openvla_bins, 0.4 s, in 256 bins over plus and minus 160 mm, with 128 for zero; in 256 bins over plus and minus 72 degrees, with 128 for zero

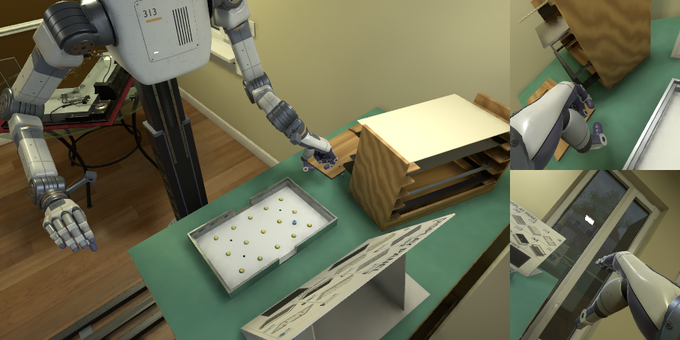R -371 167 720, 59 81 -8, 35 -34 -87, 96, tips 15 -12 123, 21 106 124, 4 106 125, -13 107 122, -28 104 102. L 204 2 1018, 10 84 53, -99 13 -2, 16, tips 17 -25 106, 17 -69 108, 7 -44 74, -10 -40 66, -21 -39 60. Base. Camera 763, -5 -74 -68

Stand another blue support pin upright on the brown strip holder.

128 128 128 128 128 128 255 128 128 128 128 128 128 128 128 128 128 128 128 128 128 128 162 112 160 121 102 105 43 128 128 128 128 128 128 128 128 128 128 128 128 128 128 128 128 128 128
